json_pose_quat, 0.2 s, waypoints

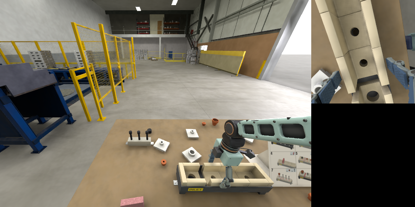R 315 -171 108, 1 1 -100, -100 0 -1, 108. Base. Camera 12 134 651, 89 0 -46, 0 -100 0
{"arm": {"position": [0.315, -0.171, 0.108], "rotation": [0.008, -0.707, 0.708, 0.001], "gripper": 0.108}, "base": [0.000, 0.000, 0.000]}

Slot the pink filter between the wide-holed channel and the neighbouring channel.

{"arm": {"position": [0.314, -0.171, 0.123], "rotation": [0.005, -0.706, 0.708, 0.004]}}
